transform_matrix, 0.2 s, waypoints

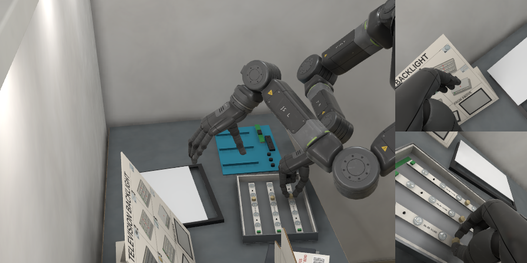R 342 -75 827, 6 0 -100, 99 -9 6, 0, tips 15 37 124, 17 58 125, 7 45 63, -10 43 56, -22 42 51. L 553 64 1053, 0 0 -100, -100 0 0, 96, tips 15 12 123, 21 -106 124, 4 -106 125, -13 -107 122, -28 -104 102. Base. Camera 685 1439 1827, -5 -89 -46, -99 9 -5
right matrix: 0.087 0.994 0.062 0.342 0.996 -0.086 -0.004 -0.075 0.002 0.063 -0.998 0.827; gripper: 0.000; thumb: 0.015 0.037 0.124; index: 0.017 0.058 0.125; middle: 0.007 0.045 0.063; ring: -0.010 0.043 0.056; little: -0.022 0.042 0.051
left matrix: 0.000 -1.000 -0.002 0.553 -1.000 0.000 0.001 0.064 -0.001 0.002 -1.000 1.053; gripper: 0.096; thumb: 0.015 0.012 0.123; index: 0.021 -0.106 0.124; middle: 0.004 -0.106 0.125; ring: -0.013 -0.107 0.122; little: -0.028 -0.104 0.102
base: 0.000 0.000 0.000

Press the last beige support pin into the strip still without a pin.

right matrix: 0.082 0.995 0.064 0.340 0.997 -0.081 -0.008 -0.075 -0.003 0.064 -0.998 0.824; thumb: 0.017 0.054 0.117; index: 0.019 0.039 0.117; middle: 0.006 0.045 0.063; ring: -0.011 0.044 0.055
left matrix: 0.000 -1.000 -0.002 0.554 -1.000 0.000 0.001 0.064 -0.001 0.002 -1.000 1.053
